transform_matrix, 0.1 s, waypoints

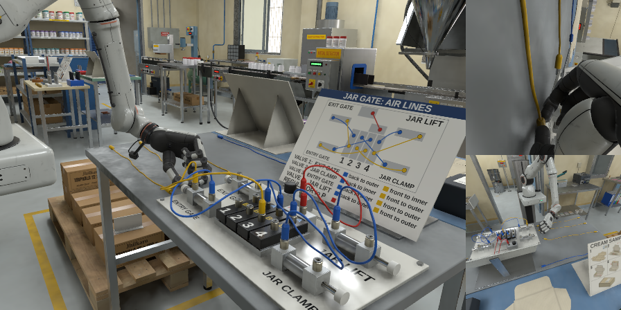R 544 -62 8, -19 -79 -58, 97 -24 0, 0, tips 24 52 154, 27 80 156, 9 61 101, -14 57 90, -30 56 81. Base. Camera -2 -849 390, 63 72 -29, 76 -65 2
matrix: 0.140 0.971 -0.194 0.544 0.558 -0.239 -0.795 -0.062 -0.818 0.003 -0.575 0.008; gripper: 0.000; thumb: 0.024 0.052 0.154; index: 0.027 0.080 0.156; middle: 0.009 0.061 0.101; ring: -0.014 0.057 0.090; little: -0.030 0.056 0.081
base: 0.000 0.000 0.000

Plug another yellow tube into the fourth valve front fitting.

matrix: 0.137 0.971 -0.197 0.543 0.558 -0.240 -0.794 -0.062 -0.818 -0.001 -0.575 0.017; thumb: 0.027 0.073 0.143; index: 0.030 0.058 0.143; middle: 0.009 0.061 0.094; ring: -0.014 0.058 0.084; little: -0.030 0.057 0.076
base: -0.001 -0.001 0.000
